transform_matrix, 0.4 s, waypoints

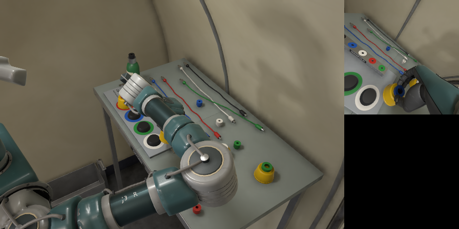R 522 1 118, 1 0 -100, 99 -11 1, 23, tips 15 28 124, 23 65 125, 6 67 125, -10 43 56, -22 41 51. Base. Camera 75 -530 794, 49 56 -67, 75 -66 0
matrix: 0.108 0.994 0.010 0.522 0.994 -0.108 0.001 0.001 0.002 0.010 -1.000 0.118; gripper: 0.023; thumb: 0.015 0.028 0.124; index: 0.023 0.065 0.125; middle: 0.006 0.067 0.125; ring: -0.010 0.043 0.056; little: -0.022 0.041 0.051
base: 0.000 0.000 0.000

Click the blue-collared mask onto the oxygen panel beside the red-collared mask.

matrix: -0.068 0.998 0.011 0.520 0.998 0.068 0.009 0.171 0.009 0.011 -1.000 0.110; gripper: 0.009; thumb: 0.016 0.040 0.121; index: 0.023 0.060 0.123; middle: 0.006 0.061 0.123; little: -0.021 0.041 0.052
